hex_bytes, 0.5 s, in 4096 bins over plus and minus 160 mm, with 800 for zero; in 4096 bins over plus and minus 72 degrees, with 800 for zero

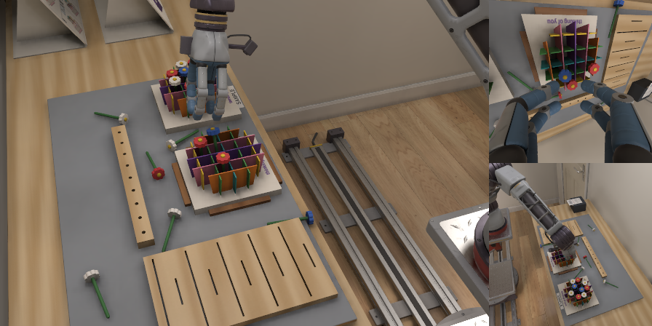R -74 628 792, -9 90 -44, 29 -39 -87, 32, tips 18 -24 147, 18 24 146, -18 24 146, -18 -24 146. Base. Camera 777, 0 70 72, 100 0 0

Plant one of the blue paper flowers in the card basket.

8177D5847800800800BEF800800800800800800800800800800800800800800800
